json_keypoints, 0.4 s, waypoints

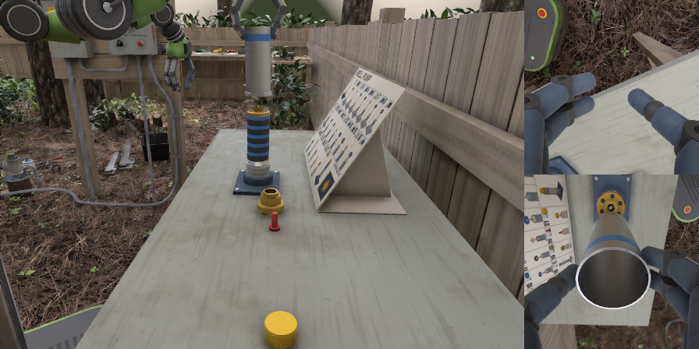R 537 -202 361, 0 -1 -100, -85 53 -1, 51, tips 0 -34 145, 12 34 147, -12 34 146. L 521 221 192, 0 0 -100, 94 34 0, 29, tips 0 24 145, 12 -23 147, -12 -23 146. Base. Camera 34 -935 365, 54 76 -37, 82 -57 1
{"right": {"points": [537.1, -200.3, 481.2, 567.2, -220.5, 361.4, 506.8, -183.2, 361.0], "thumb": [0.0, -34.2, 144.8], "index": [11.5, 33.5, 146.6], "middle": [-11.5, 34.3, 146.3]}, "left": {"points": [521.2, 220.9, 312.4, 544.1, 229.0, 192.4, 498.2, 212.1, 192.5], "thumb": [0.0, 23.5, 145.0], "index": [11.5, -22.5, 146.7], "middle": [-11.5, -22.6, 146.4]}, "base": [0.0, 0.0, 0.000]}

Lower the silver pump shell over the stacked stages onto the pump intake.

{"right": {"points": [537.3, -201.3, 482.2, 560.3, -218.2, 362.3, 512.8, -188.3, 362.2], "thumb": [0.0, -12.7, 139.0], "index": [11.5, 14.8, 142.6], "middle": [-11.5, 15.5, 142.3]}, "left": {"points": [521.3, 221.2, 312.3, 544.4, 229.4, 192.3, 498.2, 212.4, 192.4], "thumb": [0.0, 24.5, 145.0], "index": [11.5, -23.0, 146.8], "middle": [-11.5, -23.2, 146.4]}, "base": [-0.1, 0.2, 0.000]}
